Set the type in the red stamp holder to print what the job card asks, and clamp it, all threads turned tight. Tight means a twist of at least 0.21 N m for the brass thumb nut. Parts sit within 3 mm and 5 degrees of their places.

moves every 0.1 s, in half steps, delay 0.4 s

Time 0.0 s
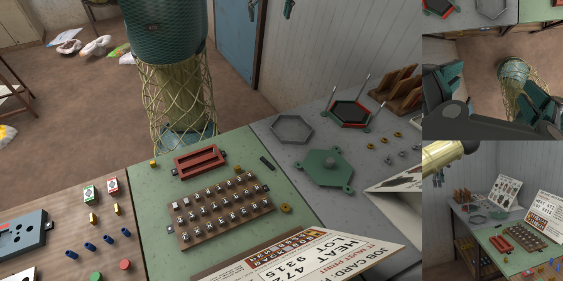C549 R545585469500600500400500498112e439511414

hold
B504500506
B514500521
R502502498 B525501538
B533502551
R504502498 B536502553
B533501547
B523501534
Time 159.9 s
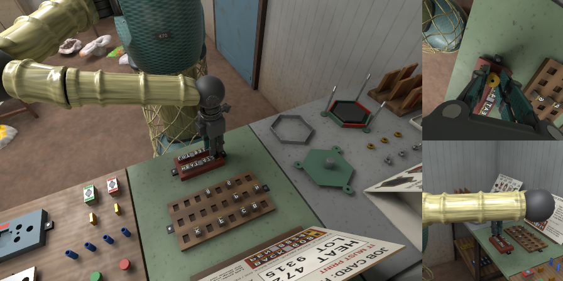C549 R492649373500600500552500414023e377560355

hold
R500500500500492500500
R500498500500470500500e500502500
R500498500500444500500
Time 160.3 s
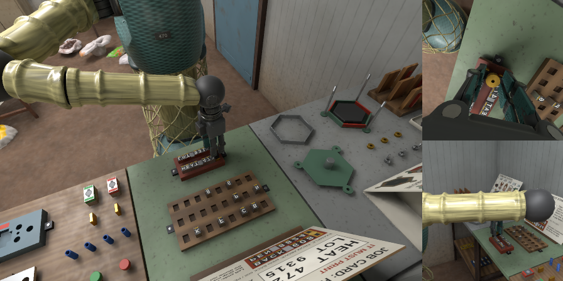C549 R492649374500600500551500414036e377560355

R500500500500420500500
R500502500500406500500e500498500
R500500500500400500500
R500498500500400500500e498498500
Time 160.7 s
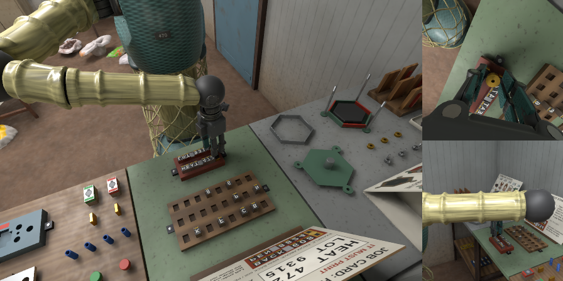C549 R492649374500600500565500424036e377560355

R500498500500400500500
R500500500500400500500
R502498500500400500500e500498500
R500500502500400500500
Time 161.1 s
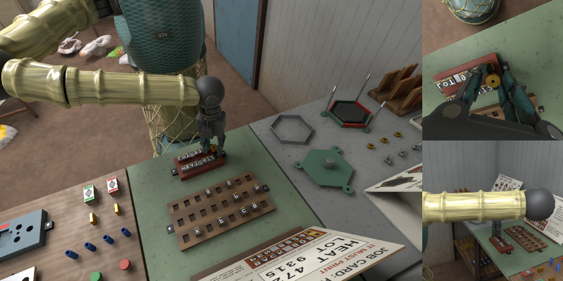C549 R491649373500600500599500485036e377559355

R500500502500400500500
R500498500500398500500e500496500
R500500500500398500500
R500502500500400500500e500500500
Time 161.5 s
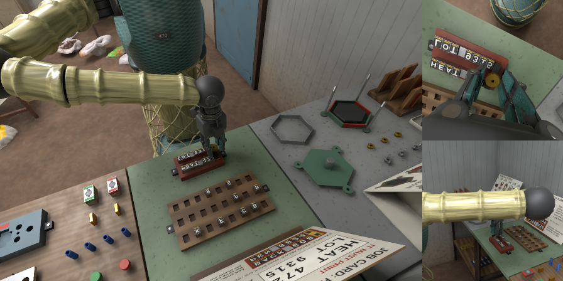C549 R492649373501600500582500558036e377558355

R500500500500400500500
R500498500500400500500
R502498502500398500500e502498500
R502500502500400502500
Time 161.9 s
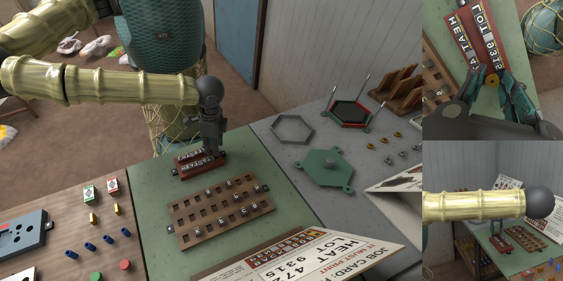C549 R491649373501600500517500598036e377557355

R500502500498400500500e500500500
R500500500500400500500
R500498502500400500500
R500498500500398500500e498496500
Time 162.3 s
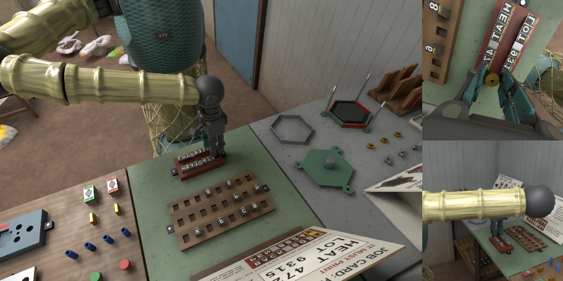C549 R492649374501600500444500583036e377556355

R500500500500400502500
R500500500500400502500e502500500
R502500500500398500500
R500500500500400500500
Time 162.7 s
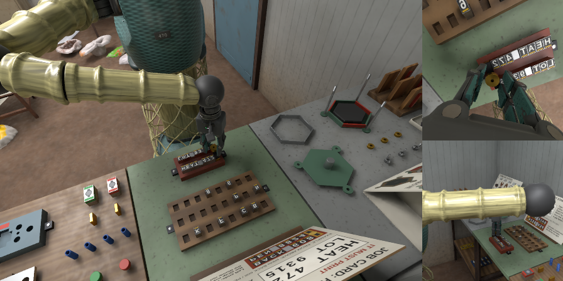C549 R492649374501600499402501520036e378555355

R500498500500400500500e500500500
R500500500500400500500
R500500500500402500500
R500500502500418500500e500500500
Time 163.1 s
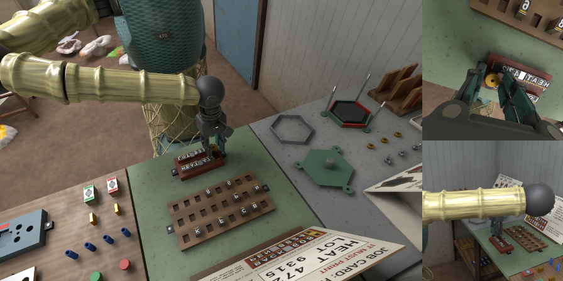C549 R492649373500600500416500446036e378555355

R500500502500440500475
R500500500500468500500
hold
hold
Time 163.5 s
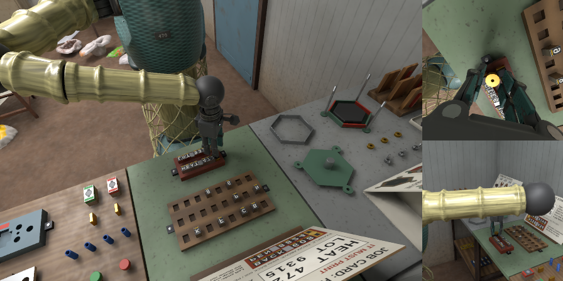C549 R491649373501600500474500403036e378554355

R500500502498504500500
R500500502500524500500
R500498502500548500500
R500500502500574500500e500504500
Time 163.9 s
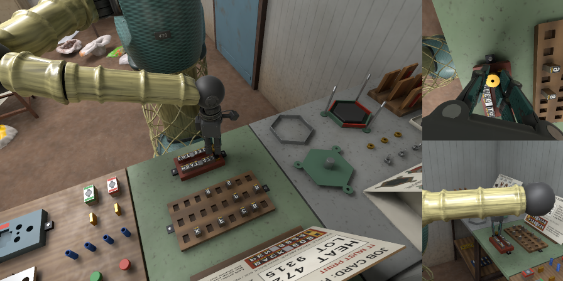C549 R492649373501600500495500400024e378555355

R500500500500592500500
R500500500500600500500
R500500500500602500500e500504500
R500500502500602500500
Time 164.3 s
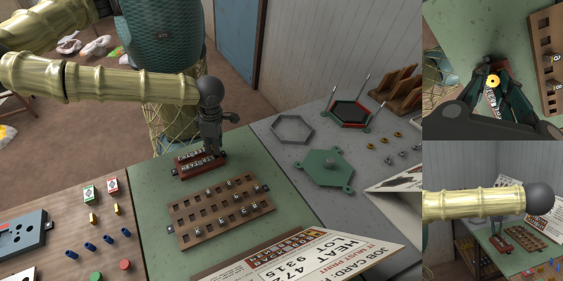C549 R492649373501600499470500405024e378554355

R500500500500600500500e500504500
R500500502500600500500
R500500502500602500500e494506499
R500500500500600500500
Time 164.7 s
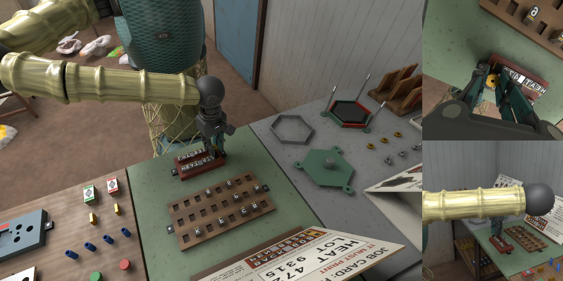C549 R492649373500600499412500452024e378555355

R498500500500600500500
R498500502500602500500e498504500
R500500502500600500500
R500500502500600500500e500506500
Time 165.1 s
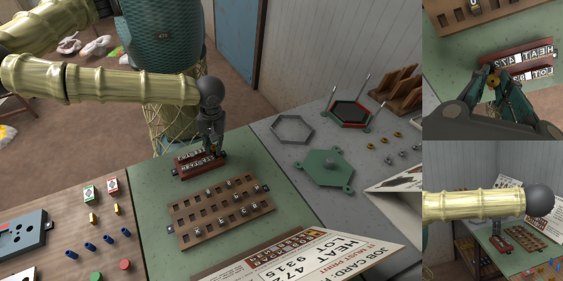C549 R492649373500600500404500526024e378556355

R500500502498602500500
R498500502498602500500
R498500502500600498500e498506500
R498500502500600498500
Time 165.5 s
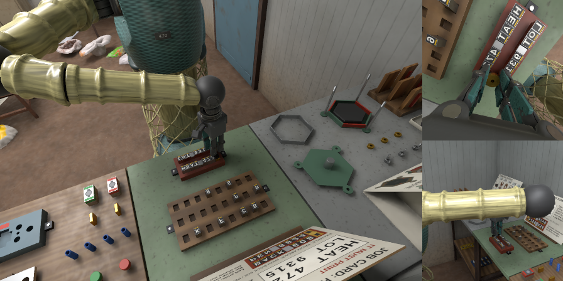C549 R492649373500600500449500586024e378556355

R498500502500602500500e500506500
R500500502500600500500
R500500502500600500500e500506500
R500500502500602500500
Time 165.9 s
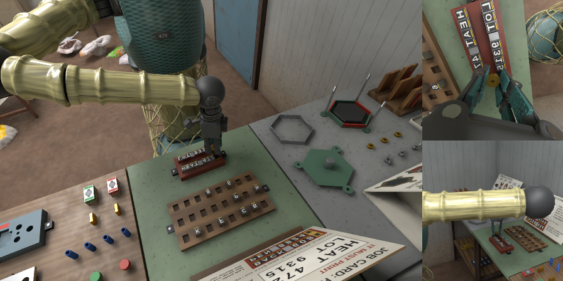C549 R492649373500600500524500597024e378557355

R500500502500600500500
R500500502500600500500e500506500
R500500502500602500500
R500500502500602500500e500508500
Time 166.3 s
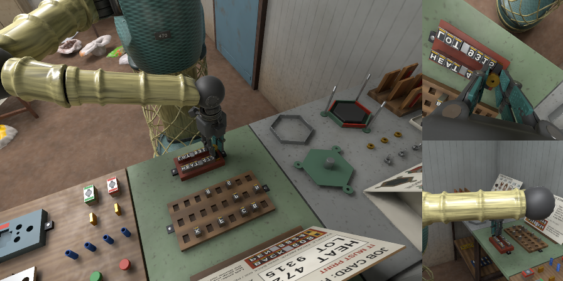C549 R492649373501600500585500553024e377558355

R500500502500600500500
R500500502500600500500e498508500
R500500502500586500500
R500500502500568500500
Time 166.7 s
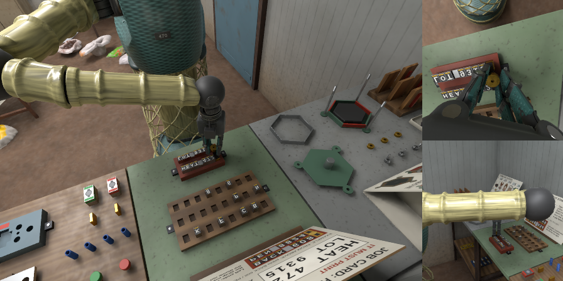C549 R492649373500600500598500478024e377559355

R500500502500540500500
R500498502500516500500
hold
hold
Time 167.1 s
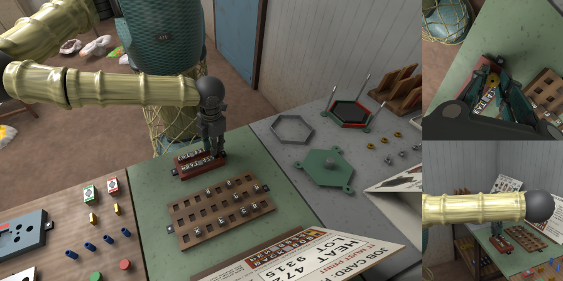C549 R492649373500600500562500421024e377560355

R500498502500498500512
hold
hold
R500500500
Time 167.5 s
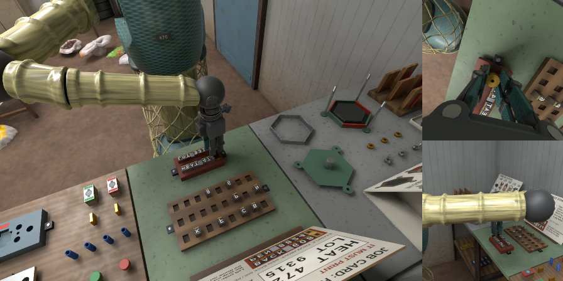C549 R492649373500600500551500414024e377560355

R500500500500492500500
R500500500500472500500
R500500500500448500500
R500500500500424500500
